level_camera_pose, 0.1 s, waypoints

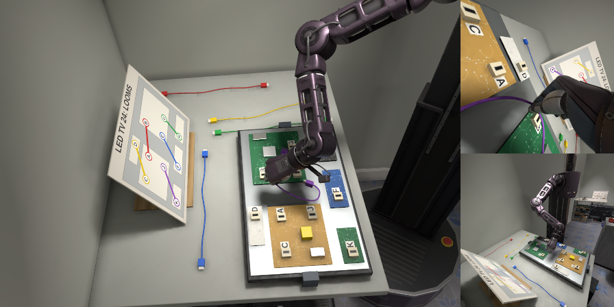R 69 947 652, -9 95 29, -95 0 -31, 0, tips 15 36 106, 14 44 106, 5 37 59, -8 34 53, -18 33 48. Base. Camera 1040, -5 78 63, 100 6 0
R517737413491595529405500469000t500500500i500500500m500500500r500500500l500500500 B500500500

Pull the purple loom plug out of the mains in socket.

Rt498491500i499509500m500500502r500500501l500500501
